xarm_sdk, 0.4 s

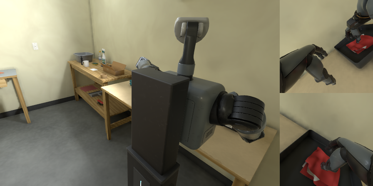R 729 -26 856, 8 7 -99, 99 -10 8, 51, tips 17 25 124, 28 92 125, 6 93 125, -17 92 121. L 628 187 940, 24 -9 -97, -95 17 -25, 80, tips 17 2 124, 28 -95 125, 6 -95 125, -17 -96 121. Base. Camera -461 -309 1448, 61 69 -40, 76 -65 2
right.set_servo_cartesian([729.0, -25.9, 856.0, 175.7, -4.3, 84.5])
right.set_gripper_position(453)
right.move_thumb(16.7, 25.0, 123.6)
right.move_index(27.7, 92.2, 125.1)
right.move_middle(5.6, 93.2, 124.6)
right.move_ring(-16.6, 92.0, 121.3)
left.set_servo_cartesian([627.9, 187.5, 940.5, -165.5, -2.6, -100.7])
left.set_gripper_position(712)
left.move_thumb(16.6, 1.5, 124.0)
left.move_index(28.0, -95.4, 124.8)
left.move_middle(5.6, -95.4, 125.0)
left.move_ring(-16.9, -95.5, 121.2)
base.move(0.0, 0.0, 0.0)

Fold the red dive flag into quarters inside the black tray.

right.set_servo_cartesian([745.5, -4.8, 853.4, 177.8, -2.9, 81.5])
right.set_gripper_position(304)
right.move_thumb(16.6, 25.2, 123.6)
right.move_index(26.2, 75.9, 124.9)
right.move_middle(5.6, 72.8, 124.7)
right.move_ring(-14.9, 72.2, 121.2)
left.set_servo_cartesian([612.3, 207.6, 956.4, -165.2, -2.9, -100.7])
left.set_gripper_position(850)
left.move_thumb(16.8, 12.5, 121.9)
left.move_index(29.5, -106.2, 122.7)
left.move_middle(5.6, -106.6, 124.8)
left.move_ring(-18.4, -107.3, 121.3)
base.move(-0.1, 0.0, 0.0)
